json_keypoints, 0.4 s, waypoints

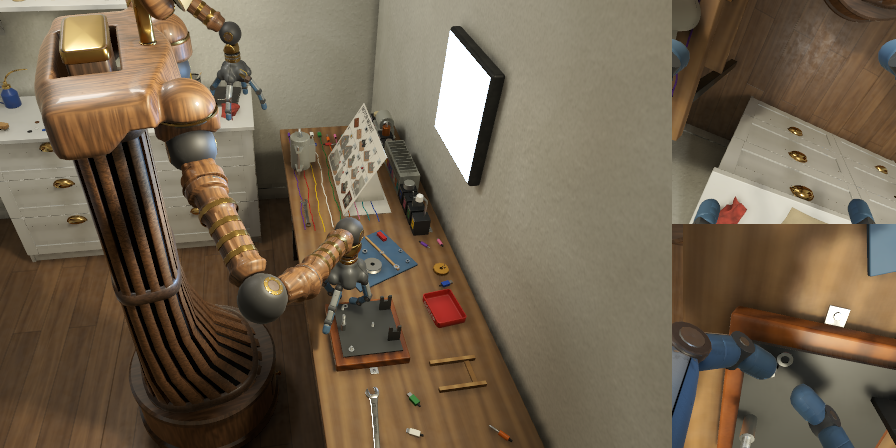R 458 -398 891, 0 0 -100, 73 -68 0, 24, tips 0 -22 163, 139 0 164, 0 22 162, -146 0 158. L 330 528 1127, 0 0 -100, -49 -87 0, 195, tips 0 110 179, 110 0 179, 0 -110 179, -110 0 179. Base. Camera 18 -1461 2166, 27 72 -64, 94 -33 2
{"right": {"points": [458.3, -397.7, 1011.4, 441.7, -382.6, 891.4, 474.0, -413.0, 891.4], "thumb": [0.0, -22.0, 163.0], "index": [139.1, 0.3, 163.6], "middle": [-0.1, 21.9, 162.5], "ring": [-145.7, 0.1, 157.5]}, "left": {"points": [330.1, 528.7, 1247.0, 277.7, 434.1, 1127.4, 382.2, 622.4, 1126.6], "thumb": [0.0, 109.7, 178.8], "index": [109.8, 0.0, 178.8], "middle": [0.0, -109.8, 178.8], "ring": [-109.8, 0.0, 178.8]}, "base": [0.0, 0.0, 0.000]}

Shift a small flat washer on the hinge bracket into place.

{"right": {"points": [458.8, -397.7, 1008.8, 442.5, -382.7, 888.8, 474.8, -413.1, 888.9], "thumb": [0.0, -22.1, 163.0], "index": [145.9, 0.3, 157.9], "middle": [-0.1, 22.1, 162.4], "ring": [-145.5, 0.1, 157.5]}, "left": {"points": [329.9, 528.7, 1247.0, 277.5, 434.2, 1127.4, 382.0, 622.5, 1126.7]}}
